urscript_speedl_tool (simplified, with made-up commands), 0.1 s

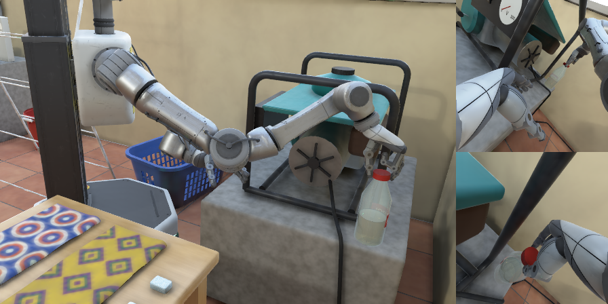R 433 423 923, 1 100 0, 96 -1 -26, 23, tips 14 22 133, 16 75 135, 7 47 70, -11 45 62. L 26 521 1065, 47 37 -80, -86 0 -51, 99, tips 9 7 134, 25 -109 136, 6 -109 135, -11 -109 131. Camera 631, 2 38 93, 100 -4 0

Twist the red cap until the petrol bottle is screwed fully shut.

right: speedl(in_tool([-0.003, -0.003, -0.095, 0.07, -0.01, -0.35]), a=5)
right: rq_move(235)
right: set_thumb([0.000, 0.000, 0.000])
right: set_index([0.000, 0.000, 0.000])
right: set_middle([0.000, 0.000, 0.000])
right: set_ring([0.000, 0.000, 0.000])
left: speedl(in_tool([0.000, 0.001, 0.001, 0.00, 0.00, 0.00]), a=5)
left: rq_move(12)
left: set_thumb([0.000, 0.000, 0.000])
left: set_index([0.000, 0.000, 0.000])
left: set_middle([0.000, 0.000, 0.000])
left: set_ring([0.000, 0.000, 0.000])
